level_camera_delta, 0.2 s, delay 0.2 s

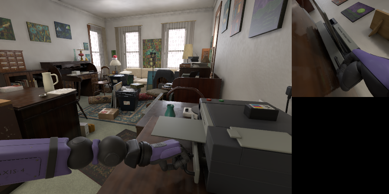R 115 336 362, 63 77 -7, 71 -55 44, 0, tips 22 45 80, 19 46 118, 6 36 87, -9 32 78, -20 32 71. Base. Camera 370, 0 28 96, 100 1 0

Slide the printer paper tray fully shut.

R512497497500500500500t500500501i498510503m500500499r500500500l500500500 B500500500
